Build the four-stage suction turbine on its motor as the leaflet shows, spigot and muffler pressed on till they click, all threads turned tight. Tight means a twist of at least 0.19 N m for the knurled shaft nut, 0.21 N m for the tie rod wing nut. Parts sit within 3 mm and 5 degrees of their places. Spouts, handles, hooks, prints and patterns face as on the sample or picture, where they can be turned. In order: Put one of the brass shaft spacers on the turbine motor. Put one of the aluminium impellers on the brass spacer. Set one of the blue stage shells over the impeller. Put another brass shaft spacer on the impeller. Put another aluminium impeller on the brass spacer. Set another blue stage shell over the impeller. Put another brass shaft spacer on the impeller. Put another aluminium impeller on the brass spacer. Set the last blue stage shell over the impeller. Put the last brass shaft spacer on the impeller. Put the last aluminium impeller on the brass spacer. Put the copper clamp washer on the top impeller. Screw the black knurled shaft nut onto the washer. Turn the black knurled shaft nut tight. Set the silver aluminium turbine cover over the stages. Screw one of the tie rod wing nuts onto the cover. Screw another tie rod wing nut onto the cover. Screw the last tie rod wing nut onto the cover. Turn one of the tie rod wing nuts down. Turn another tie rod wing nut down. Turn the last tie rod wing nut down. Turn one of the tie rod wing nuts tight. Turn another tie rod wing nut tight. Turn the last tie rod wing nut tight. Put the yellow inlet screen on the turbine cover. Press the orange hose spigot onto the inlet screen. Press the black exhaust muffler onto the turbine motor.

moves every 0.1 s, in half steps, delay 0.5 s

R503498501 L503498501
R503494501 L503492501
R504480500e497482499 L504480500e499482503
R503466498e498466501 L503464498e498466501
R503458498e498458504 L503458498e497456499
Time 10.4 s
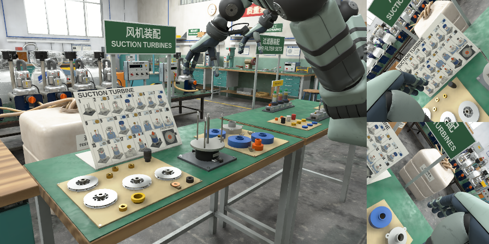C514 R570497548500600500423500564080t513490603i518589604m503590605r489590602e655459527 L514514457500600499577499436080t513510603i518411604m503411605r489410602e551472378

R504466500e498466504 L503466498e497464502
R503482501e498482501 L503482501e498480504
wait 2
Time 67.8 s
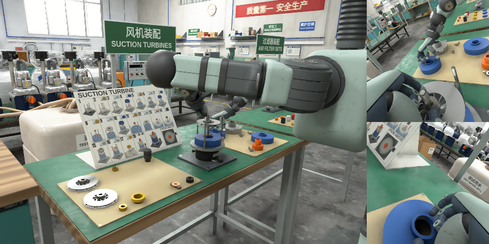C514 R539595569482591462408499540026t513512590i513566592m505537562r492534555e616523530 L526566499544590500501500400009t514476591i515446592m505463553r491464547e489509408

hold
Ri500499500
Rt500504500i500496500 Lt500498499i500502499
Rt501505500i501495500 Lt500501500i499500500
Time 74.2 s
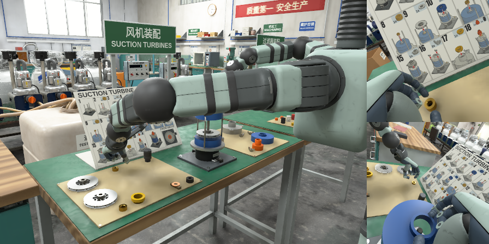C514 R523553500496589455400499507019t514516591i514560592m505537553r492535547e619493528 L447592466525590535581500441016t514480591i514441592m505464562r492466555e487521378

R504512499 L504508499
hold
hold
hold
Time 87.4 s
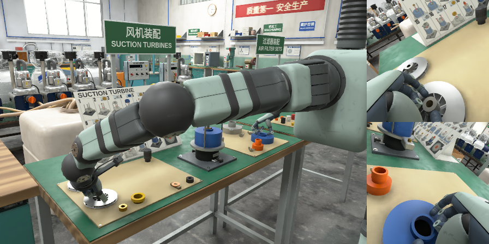C514 R595595557495591458401500511028t513512590i513567591m505537562r492534555e660512530 L443600421533590527564500423016t514481591i514441592m505463562r492466555e493520355

Lt499502500i500501500
Lt500497498i501505498m500500499r500500499
Lt500492496i501508495m500500497r500500497
Lt501489495i502511494
Lm500500497
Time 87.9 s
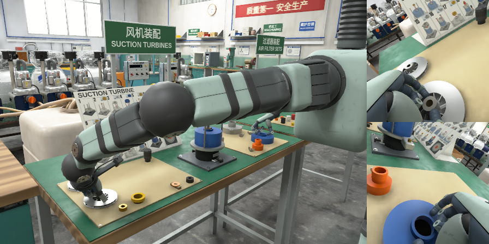C514 R595595557495591458401500511028t513512590i513567591m505537562r492534555e660512530 L443600420533590527564499423011t515478591i514445592m505463562r492466555e493520355

Lt501492498i502509497m500500497r500500498
L502492499t500495498i501506498r500500498
L502484499m500500497r500500498
L507474505t500495498r500500498
L518464516m500500498r500500498
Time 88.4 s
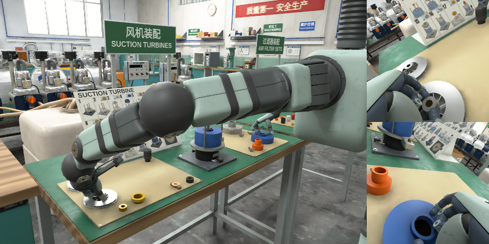C514 R595595557495591458401500511028t513512590i513567591m505537562r492534555e660512530 L443600421533590527564499423009t514477590i515447591m506463560r492466553e493520355

L535456533500502500500m500500498r500500498
L551450546500506500500t500494498i501507497m500500498r500499498
L561448558500510500500t500493497i501508496
L568448563500512500500t501491496i502509495m500499498
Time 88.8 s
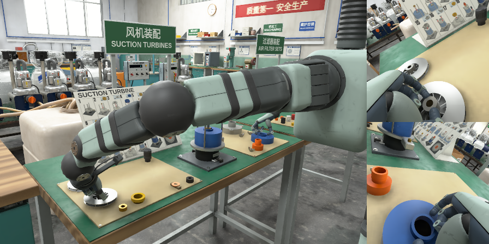C514 R595595557495591458401500511028t513512590i513567591m505537562r492534555e660512530 L443598420533590527564499423009t515477590i515447592m506463556r492466551e493520355

L571450566500514500500t501490496i502510495r500499499
L571450566500518500500t500489495i502511494
L571452566500520500500t500488495i502512494
L569452567500522500500i502513494r500499499
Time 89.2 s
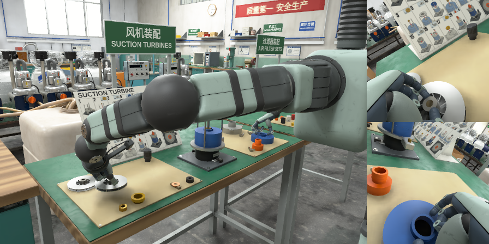C514 R595595557495591458401500511028t513512590i513567591m505537562r492534555e660512530 L451590428534590526562499422009t515477591i515447592m506463554r492466548e495517351

L569452567500524500500
L571450566502526499500
L571450566502526499500e480488548
Rt501500500 L569452565500524500500e482488557
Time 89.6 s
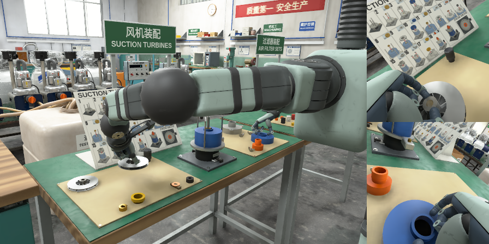C514 R595595557495591458401500511028t513512590i513567591m505537562r492534555e660512530 L465579442536591522553500415009t515476591i515447592m506462552r492465547e494514352

L571452566500524500500
L571450566500524500500
L571452566500524500500t501487494
Rt499500500 L571454566500522500500
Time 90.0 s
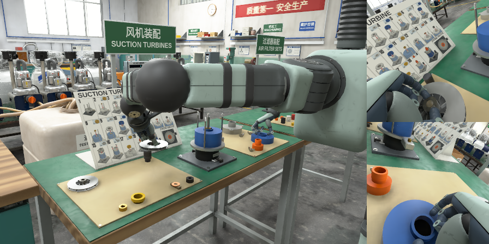C514 R595595557495591458401500511028t513512590i513567591m505537562r492534555e660512530 L479570455540590516538500407009t515477591i515448592m506462552r492464546e491511359

L571458566500520500500
L572464568502520499500e498484579
Rt501500500 L574472571502516499500e502490584
Rt500501500 L576482569500512500500e507490583
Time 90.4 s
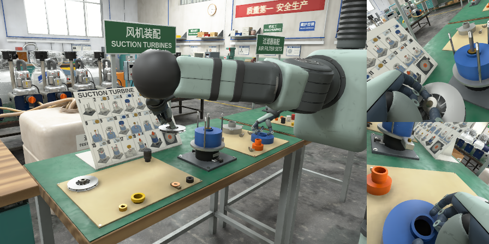C514 R595595557495591458401500511028t514512590i513567591m505537562r492534555e660512530 L494560469542590509521500402009t515477591i515448592m506462552r492464546e488507371

L571490566501508502500e512490581
R502498496 L562496555501506502500e513496569
L547500541502504499500
Rt500499500 L532502526
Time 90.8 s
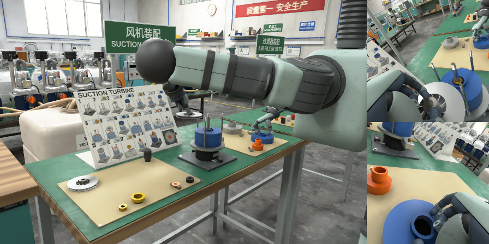C514 R595595557495591458401500511027t513512590i513567591m505537562r492534555e660512530 L508552484543590502506500400009t515476591i515448592m506462552r492464546e487502387

L516502513
L505500503
hold
hold
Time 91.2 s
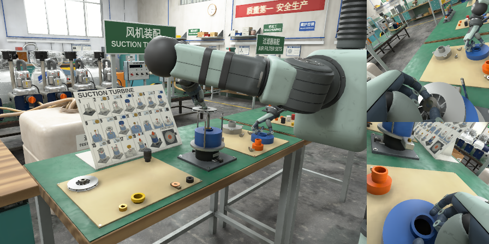C514 R595595557495591458401500511026t513513590i513567591m505537562r492534555e661512530 L522551497542591500500500400009t515476591i515448592m506462552r492464546e489500403

hold
hold
L498498494
hold
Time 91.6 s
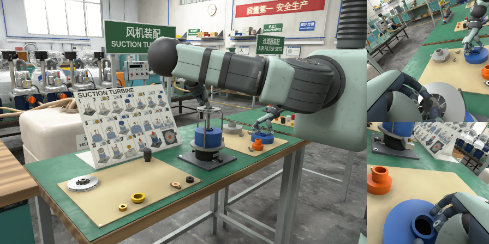C514 R595595557495591458401500511027t513512590i513567591m505537562r492534555e661512530 L526551500543590500500500400009t515476591i515448592m506462552r492464546e490501407

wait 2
L500500497501502502500
L500504497503510500500
L500508497506520498500
L500510497506518498500
L500510497
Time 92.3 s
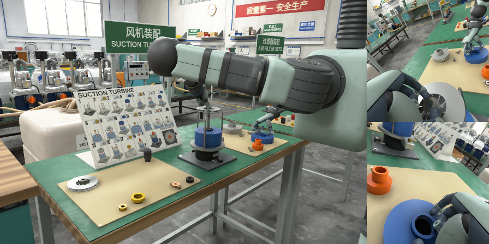C514 R595595557495591458401500511027t513512590i513567591m505537562r492534555e661512530 L525551500543590500500500400009t515476591i515448592m506462552r492464546e490501407

L502508496
R500498497 L502508496
L500506497
hold
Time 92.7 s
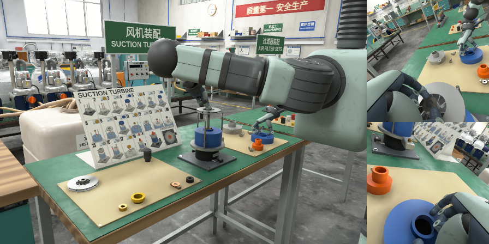C514 R595595557495591458401500511027t513512590i513567591m505537562r492534555e661512530 L525552500544590498491503400009t515476591i515448592m506462552r492464546e490501407

hold
hold
L500510497
L500526497
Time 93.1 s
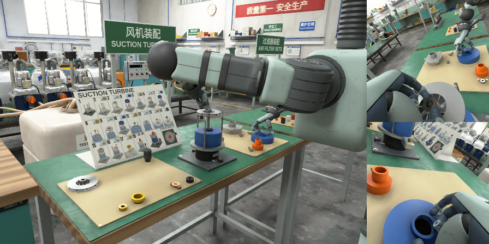C514 R595595557495591458401500511027t513512590i513567591m505537562r492534555e661512530 L526554500544590498489503401009t515476591i515448592m506462552r492464546e490503408

L500546497
L500558497
L500550497
L500534497
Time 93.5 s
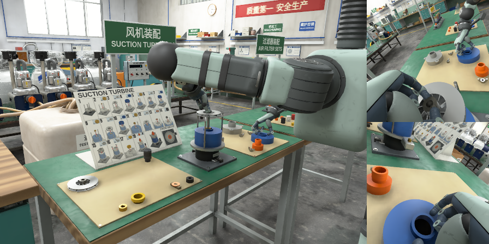C514 R595595557495591458401500511027t513512590i513567591m505537562r492534555e661512530 L525555500544590498489503401009t515476591i515448592m506462552r492464546e490503408

L502516496t499489495i502511494
Lt499493497i502507496
Lt499492496i502509495
Lt500490496i502510495
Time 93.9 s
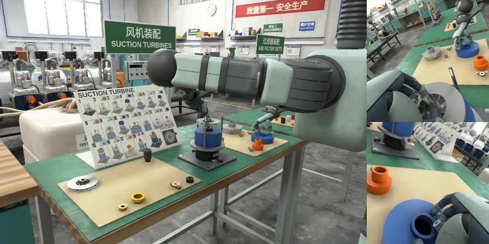C514 R595595557495591458401500511027t513512590i513567591m505537562r492534555e661512530 L526565500544590498489503401009t515476591i515448592m506462552r492464546e489507408

Lt500489495i502511494
Lt500488495i502512493
Li502513493
Rt500501500i500499500 Lt500489495i501511494
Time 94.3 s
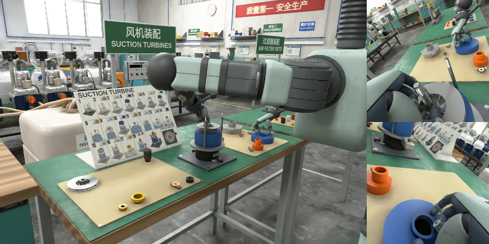C514 R595595557495591458401500511027t513512590i513567591m505537562r492534555e661512530 L526568500544590498489504401009t515476591i515447592m506462552r492464546e489509409

Rt500504500i500496500 Lt500495498i501505498
Ri500495500 Lt500501500i501500500
Rt500504500i500495500 Li501499500
Ri501495500
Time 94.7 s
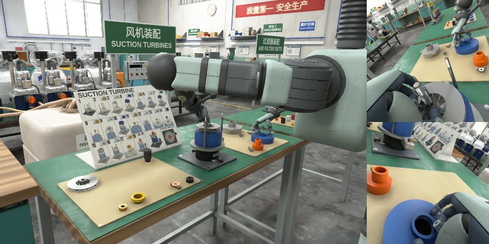C514 R595595557495591458401500511027t513512590i513567591m505537562r492534555e661512530 L526568500544590498489503401009t515476591i515447592m506462552r492464546e489509409

Ri500498500 L500492497t500501500i500499500
Ri500497499 L500480497t499503500i499498500
Rt500506498i501493497m500500497r500500498 L498456494t499506500i499493499m500501502r500501502e499488496
Rt501511497i502489495e497508500 L495436491t499504499i499495499m500501505r500502505
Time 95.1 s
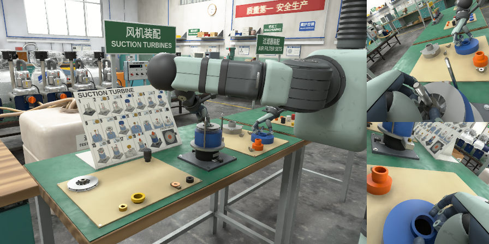C514 R595595557495591458401500511023t513515590i513564591m505537562r492534555e661512530 L526568500544590498489503401010t515477591i515447592m506462552r492464546e489509409

Ri502489496r500500498 L485424479t499501500m500502506r500503506
Rt501512497i502487496m500500497r500500498 L476422465t500499500m500501506r500502505
Rr500500498 L460436445500498500500m500500505r500500504
Rm500500497r500500498 L447458430t500499500m500499504r500500503
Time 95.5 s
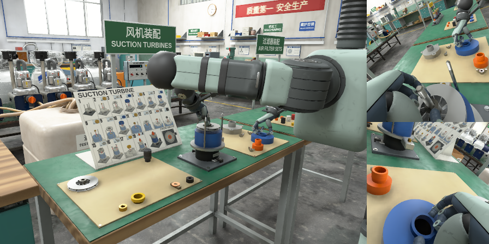C514 R595595557495591458401500511021t513515591i514562591m505537562r492534555e661512530 L526566500544590498490503401013t515479591i515445592m506462552r492464546e489508408

R499490496m500500497r500500498 L437482417500496500500
R499480496 L436500413
R491466489m500500498r500500498 L436516413497496500500
R478456479 L435524416497496500500e501518432
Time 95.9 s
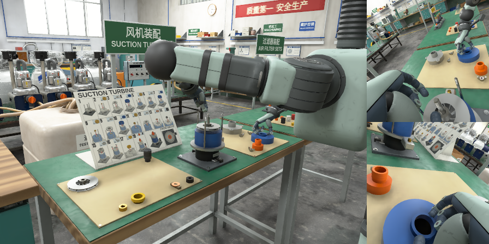C514 R595595557495591458401500511020t514516590i514561591m505537558r492534552e661513530 L522551495544590499490504401016t514482591i514440591m506464559r492467553e489502404

R460444468m500501498r500500498 L437534417498494501500e503528435
R446436457 L438542419498494501500e507526442
R437432449 L440548422498494501500
R433434444500498500500r500501499 L442554424
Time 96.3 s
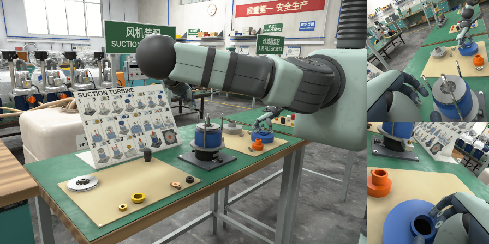C514 R595592556495591458401500511019t513516591i514561591m505537555r492534550e661512530 L509548479543590500492503400016t514481591i514440591m506463562r492467555e487500387

R434436443 L443556425498496501500
R433436444501498502500 L443556428498494501500
R433436444501498502500 L444556427497494500500
R433436444500498500500r499501499 L444558427
